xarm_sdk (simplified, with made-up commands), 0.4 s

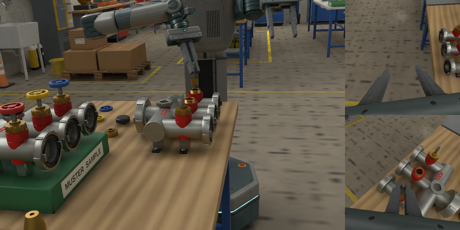R 641 -49 208, 54 25 -80, 42 -91 0, 11. L 584 278 312, 61 1 -79, 3 -100 0, 70. Base. Camera 1989 -26 513, -94 -8 -33, -6 100 -6
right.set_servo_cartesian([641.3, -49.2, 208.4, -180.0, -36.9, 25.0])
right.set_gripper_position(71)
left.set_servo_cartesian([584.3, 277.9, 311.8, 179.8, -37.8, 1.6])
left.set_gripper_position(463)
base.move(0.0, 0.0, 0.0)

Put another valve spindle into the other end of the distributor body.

right.set_servo_cartesian([643.4, -48.6, 191.1, -180.0, -37.0, 25.0])
right.set_gripper_position(3)
left.set_servo_cartesian([584.2, 277.9, 311.9, 179.8, -37.8, 1.5])
